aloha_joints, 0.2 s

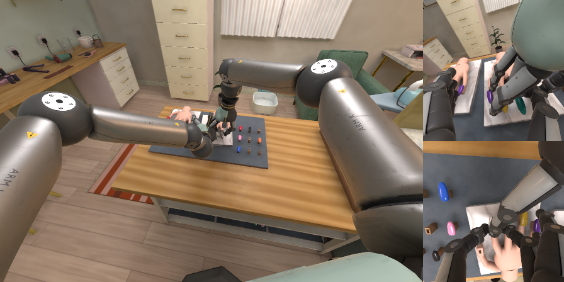R joints 101 17 -118 57 -70 25 58, 686 -178 891, 2 10 -100, 27 96 10, 10, tips 0 -15 145, 23 81 144, 0 12 146, -23 80 144. L joints 98 1 -123 88 -30 -54 -139, 707 -108 922, 89 -23 -40, -36 -88 -31, 126, tips 0 75 144, 23 -74 147, 0 -74 147, -23 -74 147. Torso joints 686. Camera 136 -17 1415, 69 -14 -71, -19 -98 0
[1.705, 0.011, -2.151, 1.528, -0.526, -0.934, -2.426, 1.00, 0.000, 0.075, 0.144, 0.023, -0.074, 0.147, 0.000, -0.074, 0.147, -0.023, -0.074, 0.147, 1.767, 0.299, -2.062, 0.991, -1.213, 0.445, 1.010, 0.08, 0.000, -0.015, 0.145, 0.023, 0.081, 0.144, 0.000, 0.012, 0.146, -0.023, 0.080, 0.144, 0.686]

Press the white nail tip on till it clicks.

[1.694, 0.005, -2.175, 1.519, -0.499, -0.938, -2.430, 1.00, 0.000, 0.075, 0.144, 0.023, -0.074, 0.147, 0.000, -0.074, 0.147, -0.023, -0.074, 0.147, 1.763, 0.297, -2.062, 0.988, -1.211, 0.444, 1.010, 0.00, 0.000, -0.010, 0.143, 0.023, 0.080, 0.144, 0.000, 0.004, 0.143, -0.023, 0.081, 0.144, 0.686]
